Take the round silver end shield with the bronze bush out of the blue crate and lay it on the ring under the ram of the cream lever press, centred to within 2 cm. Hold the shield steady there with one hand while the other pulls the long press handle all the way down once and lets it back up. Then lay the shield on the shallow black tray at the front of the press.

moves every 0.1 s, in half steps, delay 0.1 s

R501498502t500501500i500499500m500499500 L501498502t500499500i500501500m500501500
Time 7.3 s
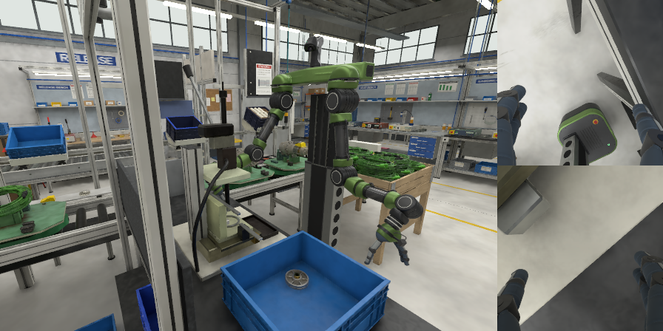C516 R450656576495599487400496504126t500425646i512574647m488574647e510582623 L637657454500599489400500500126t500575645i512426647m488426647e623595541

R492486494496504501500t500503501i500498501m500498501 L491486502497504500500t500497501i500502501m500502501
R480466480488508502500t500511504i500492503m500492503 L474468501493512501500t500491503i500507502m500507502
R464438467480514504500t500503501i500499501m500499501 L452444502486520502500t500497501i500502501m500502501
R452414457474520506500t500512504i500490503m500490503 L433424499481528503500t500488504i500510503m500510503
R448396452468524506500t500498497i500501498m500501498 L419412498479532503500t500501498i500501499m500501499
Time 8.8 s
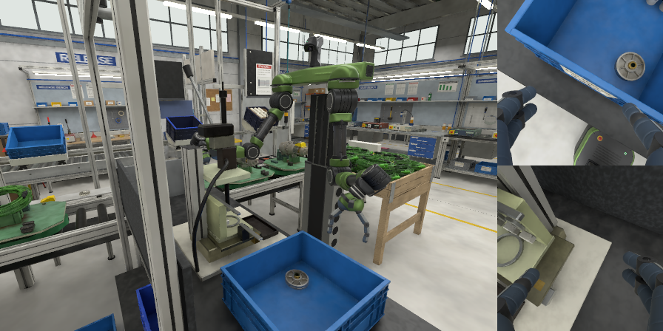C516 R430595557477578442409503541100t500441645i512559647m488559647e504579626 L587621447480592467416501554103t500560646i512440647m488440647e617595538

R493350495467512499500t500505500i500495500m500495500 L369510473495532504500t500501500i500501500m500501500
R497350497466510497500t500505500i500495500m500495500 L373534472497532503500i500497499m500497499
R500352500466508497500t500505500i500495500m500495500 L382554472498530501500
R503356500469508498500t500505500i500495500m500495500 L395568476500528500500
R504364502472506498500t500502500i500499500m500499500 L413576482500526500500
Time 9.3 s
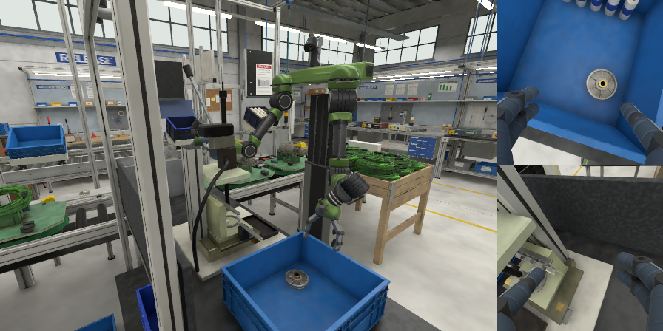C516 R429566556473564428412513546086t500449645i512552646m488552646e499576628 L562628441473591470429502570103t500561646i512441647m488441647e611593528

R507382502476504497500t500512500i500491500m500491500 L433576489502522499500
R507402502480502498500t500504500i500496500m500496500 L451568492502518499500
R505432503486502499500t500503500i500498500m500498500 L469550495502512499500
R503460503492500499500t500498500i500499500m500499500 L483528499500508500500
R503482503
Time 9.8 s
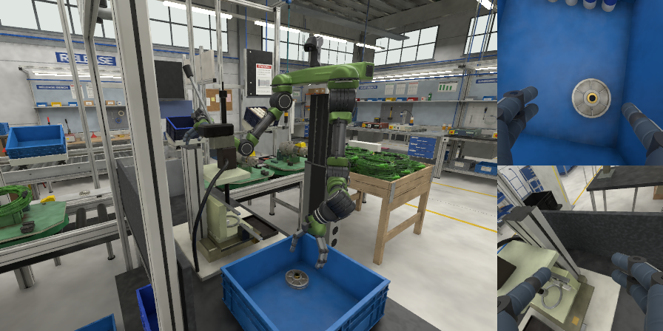C516 R429547556472555422413520545075t500455645i512547647m488547647e495573628 L552640439470592475438501578103t500561646i512440647m488440647e607590522

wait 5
R503498503 L503498503
hold
hold
L504498502
hold
hold
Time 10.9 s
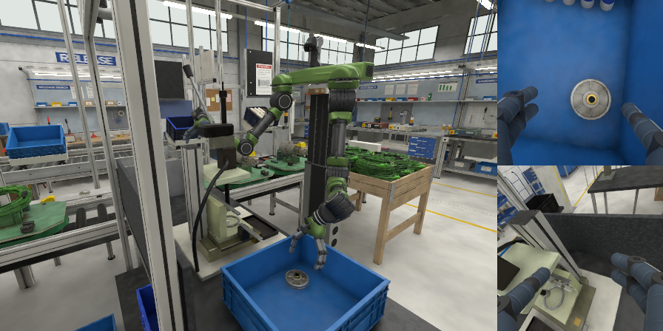C516 R429547556472555421413521545075t500454645i512546647m488546647e495573628 L552641439470592475438502578103t500561646i512440647m488440647e607590522

L501498502
Li500501500m500501500
L491512508t500499500
L477534517499500498500t500500499
L470558523t500498500i500502500m500502500
L468572524t500499500i500501500m500501500
L474578519t500499500
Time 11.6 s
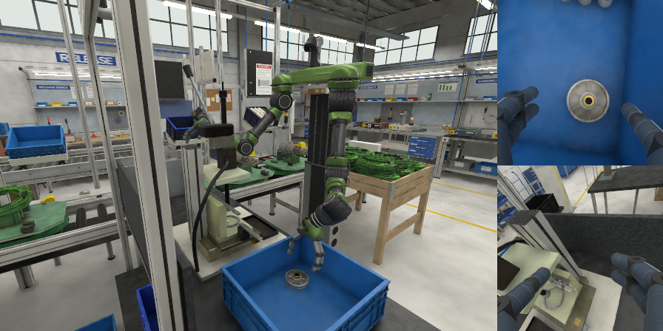C516 R429546556472555421413521545075t500454645i512546647m488546647e495573628 L548646441471592474438502578101t500560645i512442646m488442646e606590523

L483580514t500499500i500501500m500501500
L491576508t500497500i500503500m500503500
R504498502 L498568504t500499500i500501500m500501500
L501550504
L503530503
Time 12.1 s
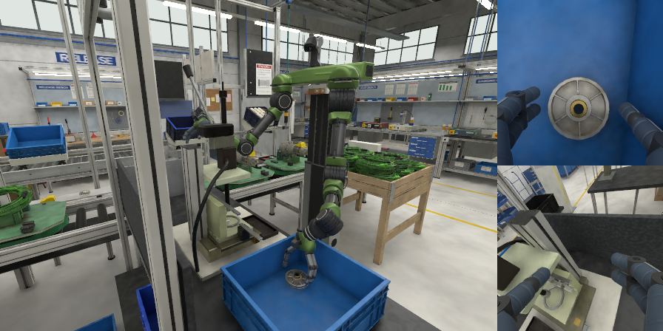C516 R429546556472555421413521545075t500454645i512546647m488546647e495573628 L545660443471592474438502578097t500557646i512443646m488443646e605590522

hold
Lt500499500i500501500m500501500
Lt500491500i500510500m500510500
Lt500488500i500513500m500513500
Lt500488500i500512500m500512500
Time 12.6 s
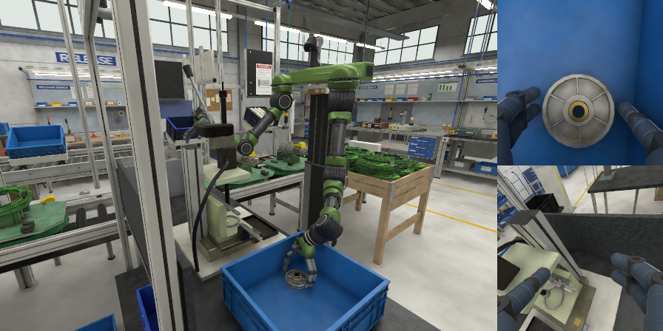C516 R430546556472555421413521545075t500454645i512546647m488546647e495573628 L546664443471592474438502579088t500553646i512448646m488448646e604590521

Lt500499500i500500501m500501500
Lt500490500i500504500m500509500
L501498502t500480499i500512500m500516500
Lt500476498i500517499m500520500
Lt500474496i500519498m500525498
Lt500474495m500528497
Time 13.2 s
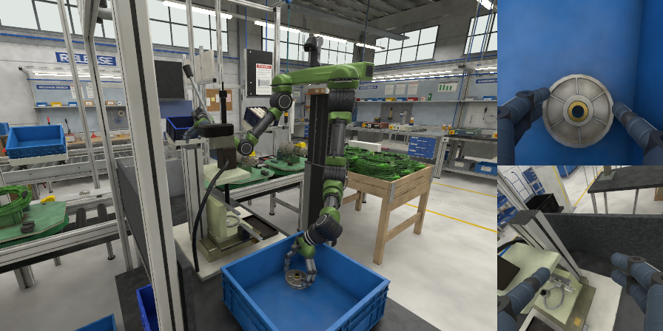C516 R430546556472555421413521545075t500454645i512546647m488546647e495573628 L545664443471592474438503578076t500547646i512458646m488449647e604590522

Lt500474496m500529497
hold
hold
R506474500496494498500t500501500 L503482503
R509448498489488496500t500506500i500495500m500495500 L504462502
R510416497482482494500t500502500i500497500m500497500 L505432503500500503500
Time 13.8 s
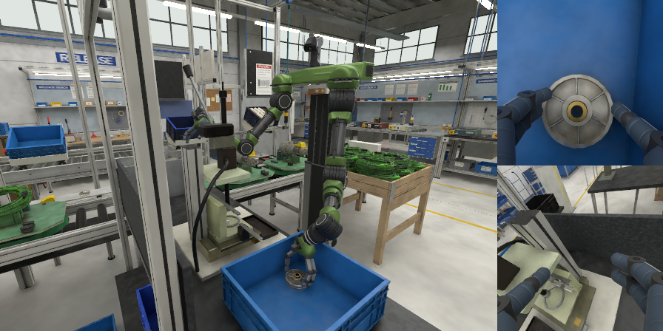C516 R430545556474554420413522544074t500454645i512546647m488546647e494572628 L546663443471592474438503578076t500546645i512458646m488449647e605590522

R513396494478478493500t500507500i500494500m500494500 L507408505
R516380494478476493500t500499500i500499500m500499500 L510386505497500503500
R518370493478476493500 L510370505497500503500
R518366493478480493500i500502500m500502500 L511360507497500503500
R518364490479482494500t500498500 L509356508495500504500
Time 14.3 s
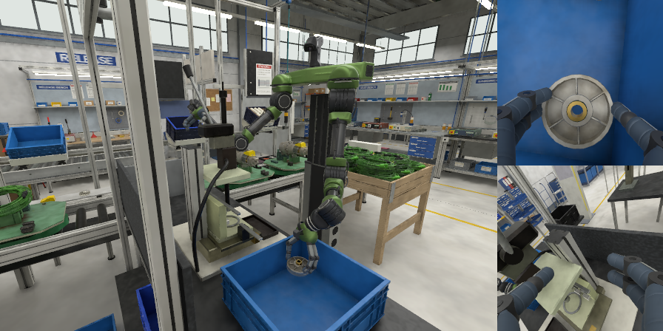C516 R432526554487544411409530529067t500458645i512542647m488542647e486564626 L547647444470591473438503578076t500546645i512458646m488449647e606591526

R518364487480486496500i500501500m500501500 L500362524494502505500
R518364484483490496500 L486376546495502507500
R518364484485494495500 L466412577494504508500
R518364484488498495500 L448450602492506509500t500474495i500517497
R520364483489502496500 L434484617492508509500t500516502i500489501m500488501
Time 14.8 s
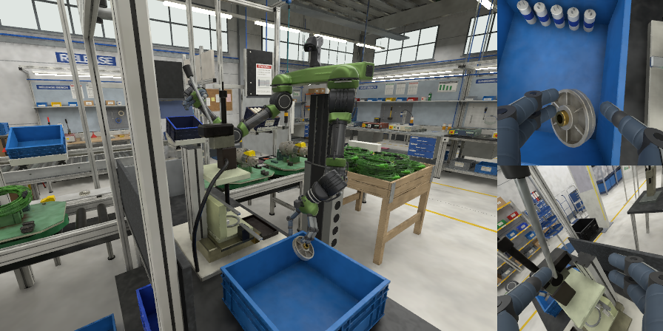C516 R436497551497533406408537516069t500456645i512543647m488543647e476548622 L544620451466589470439503579035t500524642i512471645m488473645e608593532

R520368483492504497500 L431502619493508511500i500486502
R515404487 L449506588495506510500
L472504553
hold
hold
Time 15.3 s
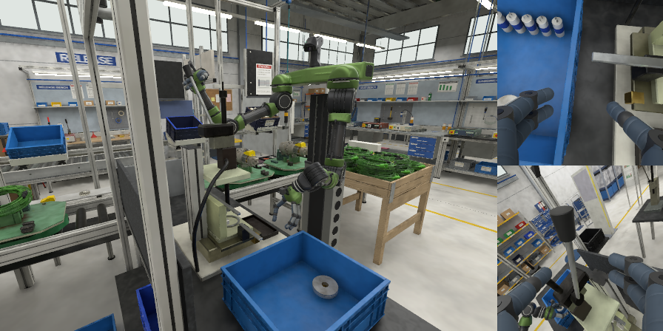C516 R438477548496529404409539515070t500456645i512543647m488543647e472538619 L534620469460586467442504581066t500543645i512459647m488459646e611596543

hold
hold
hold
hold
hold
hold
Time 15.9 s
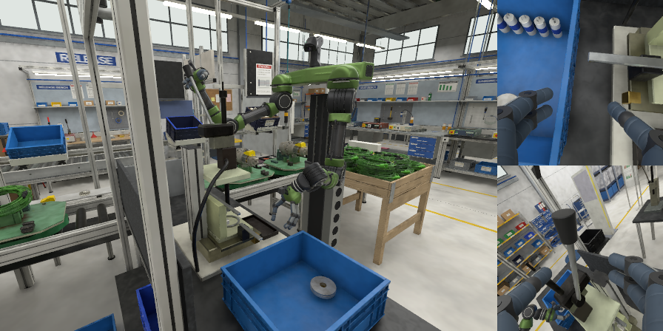C516 R438477548496529404409539515070t500456645i512543647m488543647e472538619 L533620469459585468442503581067t500543645i512459647m488458646e611596543

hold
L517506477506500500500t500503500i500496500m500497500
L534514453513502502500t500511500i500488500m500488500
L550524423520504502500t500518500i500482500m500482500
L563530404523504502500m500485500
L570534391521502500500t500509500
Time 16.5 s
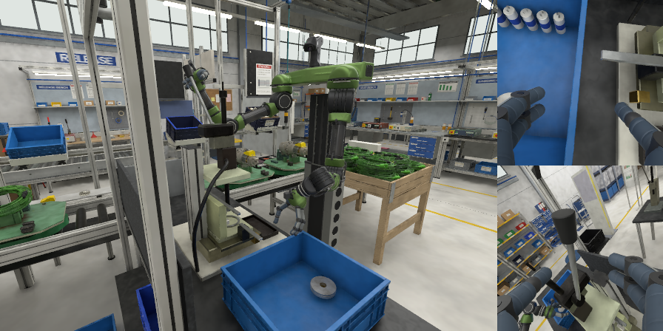C516 R438477548496529404409539515070t500456645i512543647m488543647e472538619 L538622462458587474443497582093t500556645i512446647m488446647e609595539

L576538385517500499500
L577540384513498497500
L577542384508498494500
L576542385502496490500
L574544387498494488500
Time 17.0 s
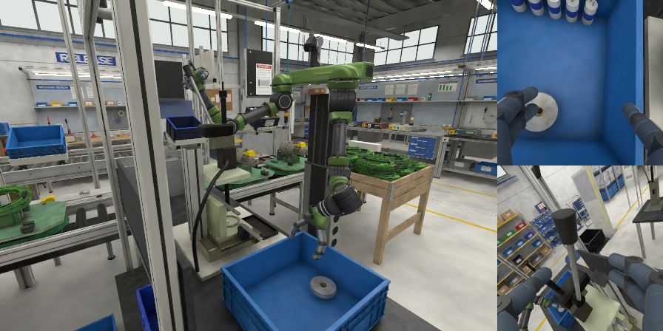C516 R438477547496529404409539515070t500456645i512543647m488543647e472538619 L554631437460590484443489581104t500561645i512441647m488441646e608588516

L569542393492494488500
L562538403488494486500
L552532419488494486500
L540526437487494488500
L527516461
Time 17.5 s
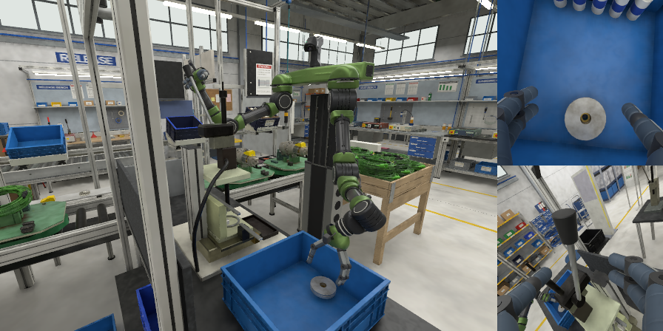C516 R438477547496529404409539515070t500456645i512543647m488543647e472538619 L565639419467592478439497579104t500561645i512441647m488440646e609581504

hold
hold
hold
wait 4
L500498503
hold
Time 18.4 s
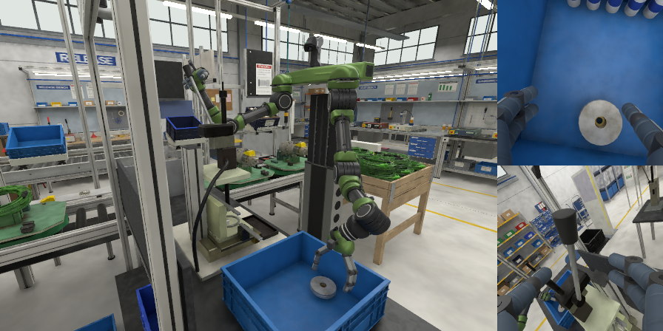C516 R438477547496529404409539515070t500456645i512543647m488543647e472538619 L567641415470592474438502579104t500561645i512441647m488440646e609579501

hold
L501508526505500493500t500499500
L500520550508500488500t500498500i500501500m500502500
L500534574511500482500t500499500m500501500
L501544581513498481500t500499500m500501500
L500554571511500482500
L501562554510500487500t500499500m500501500
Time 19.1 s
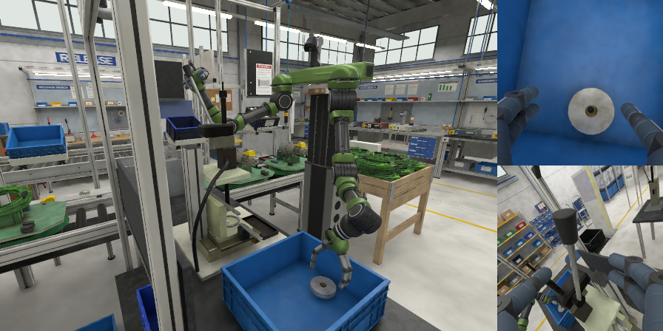C516 R438477547496529404409539515070t500456645i512543647m488543647e472538619 L567646425479596480438503579102t500560645i512441647m488441646e608584508

L502568533i500501500
L501570517i500501500
L501566507t500499500i500502500m500501500
L503556503
L503536503
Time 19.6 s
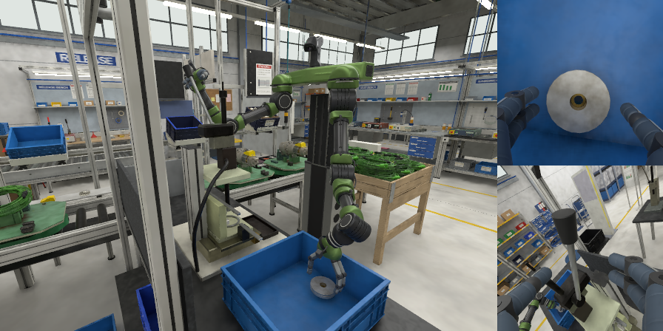C516 R438477547496529404409539515070t500456645i512543647m488543647e472538619 L567658431483597483438503579100t500559645i512442647m488442646e607584508

L503518503
hold
Lt500495500i500504500m500505500
Lt500487500i500512500m500513500
Lt500487500i500512500m500513500
